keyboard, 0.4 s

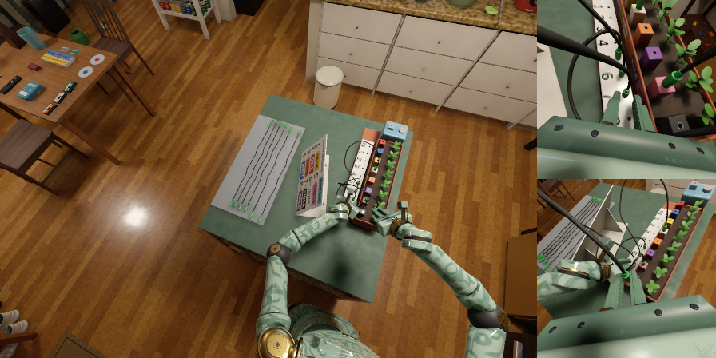R 331 943 289, -23 70 67, 95 1 32, 12. L 294 1138 401, 48 71 51, 73 0 -69, 22. Base. Camera 2093, -8 90 42, 100 9 0

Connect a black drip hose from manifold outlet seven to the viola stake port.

R> f4 w1 x12 L> a22 r31 s52
